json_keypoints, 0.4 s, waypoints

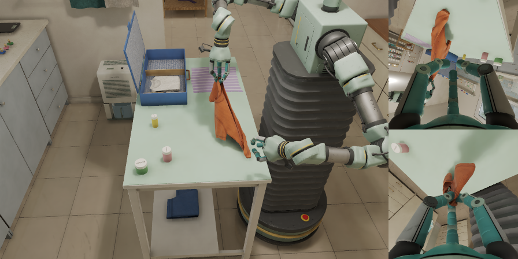R 456 45 1128, 5 12 -99, -90 -42 -10, 0, tips 0 -4 147, 2 9 146, -11 2 149. L 335 347 1007, 42 -71 -56, 32 70 -64, 15, tips 0 16 147, 14 -8 147, -13 -8 146. Base. Camera 616 1196 1855, -4 -75 -66, -100 5 -1
{"right": {"points": [450.0, 30.6, 1247.0, 464.8, 49.7, 1129.0, 446.4, 41.2, 1127.0], "thumb": [0.0, -4.0, 147.0], "index": [1.9, 9.2, 146.1], "middle": [-10.9, 2.1, 148.9]}, "left": {"points": [284.4, 431.7, 1075.1, 341.0, 359.1, 996.1, 329.8, 334.4, 1018.6], "thumb": [0.0, 15.8, 146.5], "index": [13.7, -7.7, 146.5], "middle": [-13.3, -7.9, 146.3]}, "base": [0.0, 0.0, 0.000]}

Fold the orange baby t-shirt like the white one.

{"right": {"points": [433.4, 58.4, 1272.3, 468.0, 86.0, 1155.5, 405.8, 57.0, 1150.5], "thumb": [0.0, 27.1, 123.2], "index": [-29.0, -16.5, 111.1], "middle": [30.6, -17.9, 109.8]}, "left": {"points": [299.3, 442.1, 1065.1, 356.5, 361.3, 995.1, 334.6, 339.1, 1011.6], "thumb": [0.0, 15.9, 146.5], "index": [14.0, -7.9, 146.7], "middle": [-13.6, -8.1, 146.4]}, "base": [0.1, 0.1, 0.000]}
